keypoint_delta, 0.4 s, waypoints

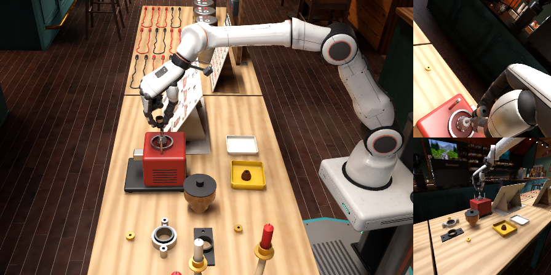R -122 754 1095, -1 100 0, -90 -1 -43, 5, tips 22 49 176, 22 87 178, 10 64 89, -14 60 80, -31 59 72. Base. Camera 1780, 2 60 80, 100 -4 0

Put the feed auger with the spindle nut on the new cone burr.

R505504501495500498504501502t502517494i502483495m500500500r500500500l501499501 B500500500
